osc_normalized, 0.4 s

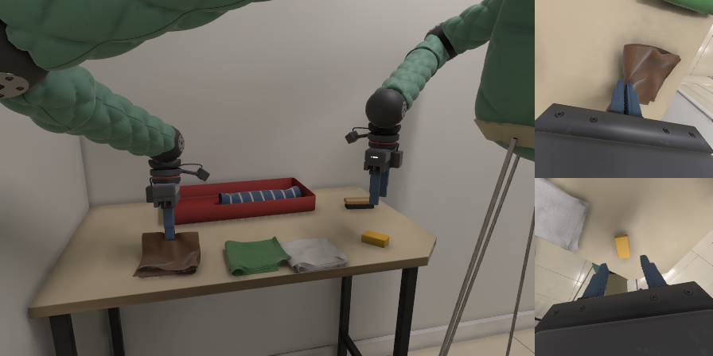R 426 -63 124, 0 0 -100, 29 -96 1, 56. L 701 353 52, -14 8 -99, -84 52 16, 3. Base. Camera -55 697 417, 73 -62 -28, -65 -76 0

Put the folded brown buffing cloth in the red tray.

[0.001, -0.002, -0.001, 0.000, 0.000, 0.000, -0.02, 0.062, -0.116, 0.071, -0.009, -0.009, -0.016, 1.00, 0.000, 0.000, 0.000]
